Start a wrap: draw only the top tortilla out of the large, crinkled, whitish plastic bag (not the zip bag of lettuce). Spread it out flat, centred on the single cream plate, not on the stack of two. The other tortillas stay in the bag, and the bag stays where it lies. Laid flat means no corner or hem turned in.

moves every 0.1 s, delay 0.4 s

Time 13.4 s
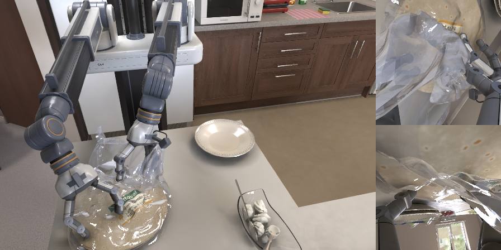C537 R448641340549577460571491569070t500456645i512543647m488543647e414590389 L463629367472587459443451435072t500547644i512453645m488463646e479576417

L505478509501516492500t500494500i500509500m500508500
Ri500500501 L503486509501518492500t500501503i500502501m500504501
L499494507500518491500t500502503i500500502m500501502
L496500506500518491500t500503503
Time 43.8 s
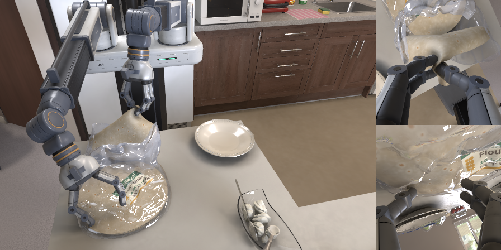C537 R449639346552576462581469550069t500457645i512543647m488543647e413589394 L460606412489594468406500534000t500506642i512492645m488492645e469554454

hold
hold
hold
hold
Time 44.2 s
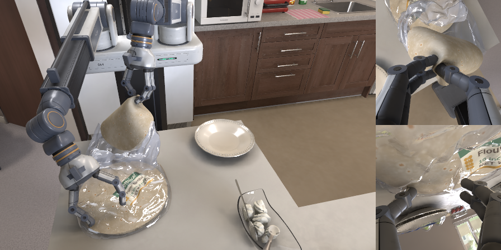C537 R449639346552576462581469550070t500456646i512543647m488543647e413589394 L460601416486593465407500536000t500506642i512492645m488492645e471550461

L502493501499501500500
L504482503498503501500
L506469505497505502500
L509461505496507502500
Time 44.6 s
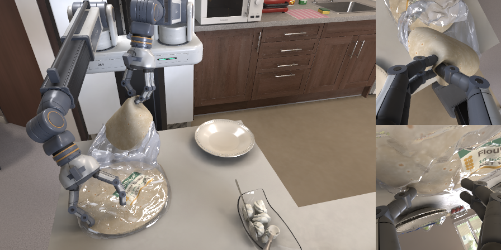C537 R449639346552576462581469550070t500456645i512543647m488543647e413589394 L460601416486593465407500536000t500506642i512492645m488492645e471550461

Rt500495500 L514457505495509503500
L521458504495511503500
L531467501495514503500
R500504500 L540477498495516503500
